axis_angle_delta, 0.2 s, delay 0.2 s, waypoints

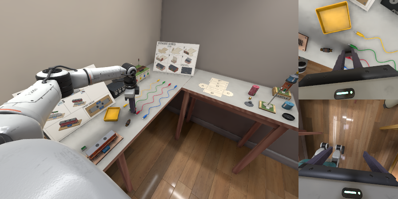R 345 -274 376, 0 0 -100, 0 -100 0, 128. L 519 467 30, 0 0 -100, 82 58 0, 25. Base. Head 37 39. Camera 139 52 553, 62 47 -63, 60 -80 0

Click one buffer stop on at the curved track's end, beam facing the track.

right position: 0.0 0.0 0.0
left position: -1.0 0.0 6.0; rotation: 0.00 -0.03 -1.00 5.4; gripper: 0.0
base: 0.0 0.0 0.0
head: -0.8 -0.4
